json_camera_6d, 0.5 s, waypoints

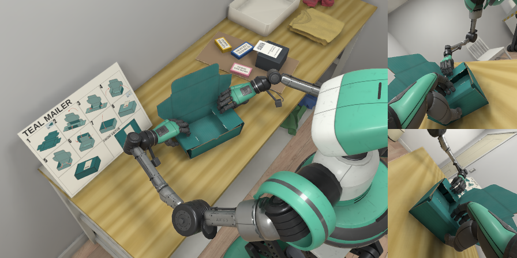R 138 -82 1406, -47 43 77, -78 20 -59, 42, tips 15 25 124, 21 83 125, 4 81 125, -12 77 122, -28 79 109. L -46 35 1315, 41 25 88, -71 69 13, 40, tips 15 -18 125, 21 -72 125, 3 -73 124, -12 -76 122, -27 -78 109. Base. Camera 1149, 1 -59 -81
{"right": {"position": [0.138, -0.082, 1.406], "rotation": [0.414, 0.878, -0.241, -0.778, 0.204, -0.594], "gripper": 0.042, "thumb": [0.015, 0.025, 0.124], "index": [0.021, 0.083, 0.125], "middle": [0.004, 0.081, 0.125], "ring": [-0.012, 0.077, 0.122], "little": [-0.028, 0.079, 0.109]}, "left": {"position": [-0.046, 0.035, 1.315], "rotation": [0.575, 0.678, -0.458, -0.709, 0.692, 0.135], "gripper": 0.040, "thumb": [0.015, -0.018, 0.125], "index": [0.021, -0.072, 0.125], "middle": [0.003, -0.073, 0.124], "ring": [-0.012, -0.076, 0.122], "little": [-0.027, -0.078, 0.109]}, "base": [0.000, 0.000, 0.000]}

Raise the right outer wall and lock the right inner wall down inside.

{"right": {"position": [0.137, -0.081, 1.408], "rotation": [0.416, 0.877, -0.241, -0.779, 0.206, -0.592], "gripper": 0.042, "thumb": [0.015, 0.024, 0.124], "index": [0.021, 0.080, 0.125], "middle": [0.004, 0.081, 0.125], "ring": [-0.012, 0.077, 0.122], "little": [-0.028, 0.079, 0.109]}, "left": {"position": [-0.056, 0.047, 1.323], "rotation": [0.582, 0.660, -0.475, -0.709, 0.698, 0.102], "gripper": 0.028, "thumb": [0.014, -0.018, 0.125], "index": [0.021, -0.073, 0.125], "middle": [0.005, -0.053, 0.119], "ring": [-0.012, -0.076, 0.122], "little": [-0.027, -0.078, 0.109]}, "base": [0.000, 0.000, 0.000]}
